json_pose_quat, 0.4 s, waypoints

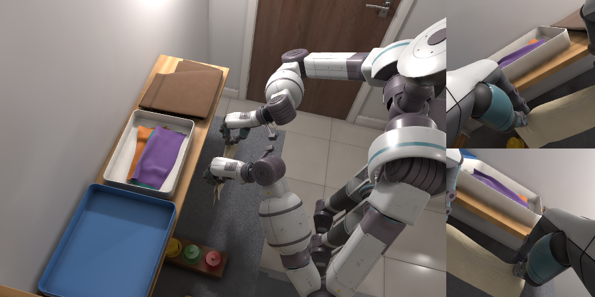R 557 33 343, 24 7 -97, 97 0 25, 0, tips 20 44 153, 30 59 154, 8 58 153. L 560 211 344, 25 -7 -97, -97 0 -25, 0, tips 19 -47 154, 30 -62 155, 6 -64 154. Base. Camera 420 898 1522, 10 -57 -82, -97 -23 4
{"right": {"position": [0.557, 0.033, 0.343], "rotation": [0.064, 0.699, 0.703, 0.111], "gripper": 0.000, "thumb": [0.020, 0.044, 0.153], "index": [0.030, 0.059, 0.154], "middle": [0.008, 0.058, 0.153]}, "left": {"position": [0.560, 0.211, 0.344], "rotation": [0.064, -0.697, 0.705, -0.115], "gripper": 0.000, "thumb": [0.019, -0.047, 0.154], "index": [0.030, -0.062, 0.155], "middle": [0.006, -0.064, 0.154]}, "base": [0.000, 0.000, 0.000]}

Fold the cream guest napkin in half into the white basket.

{"right": {"position": [0.566, 0.047, 0.387], "rotation": [0.075, 0.698, 0.702, 0.121], "thumb": [0.024, 0.073, 0.141], "index": [0.029, 0.041, 0.145], "middle": [0.007, 0.051, 0.149]}, "left": {"position": [0.568, 0.225, 0.389], "rotation": [0.072, -0.695, 0.704, -0.125], "thumb": [0.026, -0.082, 0.139], "index": [0.028, -0.040, 0.144], "middle": [0.007, -0.055, 0.150]}}
